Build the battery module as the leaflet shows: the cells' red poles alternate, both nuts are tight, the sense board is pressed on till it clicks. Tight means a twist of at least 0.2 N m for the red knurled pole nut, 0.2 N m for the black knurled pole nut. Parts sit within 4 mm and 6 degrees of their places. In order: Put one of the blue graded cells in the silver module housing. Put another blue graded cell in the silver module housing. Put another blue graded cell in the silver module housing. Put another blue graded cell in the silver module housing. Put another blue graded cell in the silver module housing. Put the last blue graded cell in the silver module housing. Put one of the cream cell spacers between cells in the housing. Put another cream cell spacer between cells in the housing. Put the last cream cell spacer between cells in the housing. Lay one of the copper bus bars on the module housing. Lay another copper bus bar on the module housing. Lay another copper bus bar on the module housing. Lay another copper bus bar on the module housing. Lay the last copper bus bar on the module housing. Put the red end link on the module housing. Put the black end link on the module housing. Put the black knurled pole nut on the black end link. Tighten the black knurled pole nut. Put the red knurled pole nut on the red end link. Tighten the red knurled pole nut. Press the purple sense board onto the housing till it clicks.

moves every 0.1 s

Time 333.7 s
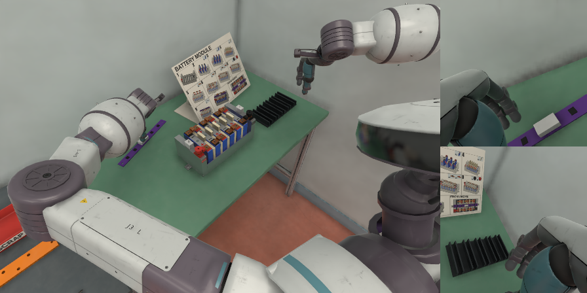C549 R578638443500600500507500600031t521532654i534584655m509584655e689576399 L411691431500600499588499452040t521472653i534412655m509412654e422603305

R516495508500494500500 L498523539
R505498502 L498518529501498501500
L497510516
R499500499 L498503507
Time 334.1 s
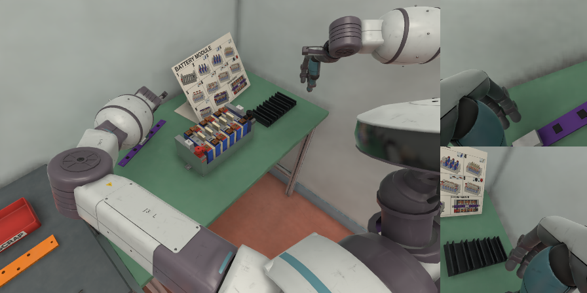C549 R581637444500600500503500600031t521532654i534584655m509584655e694582397 L410698441500600499589499454040t521472653i534412655m509412654e429609318

L499500501
hold
hold
hold
hold
